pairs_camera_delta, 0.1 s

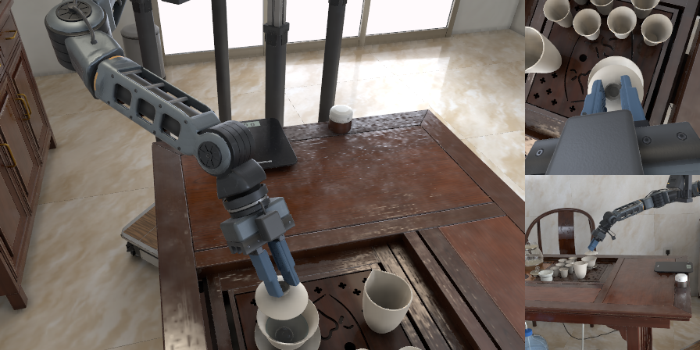R 30 165 682, 38 92 12, -77 39 -51, 23. Camera 655, 0 -79 -62

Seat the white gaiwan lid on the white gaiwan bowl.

position x=+6 y=+13 z=+2 grip=-4
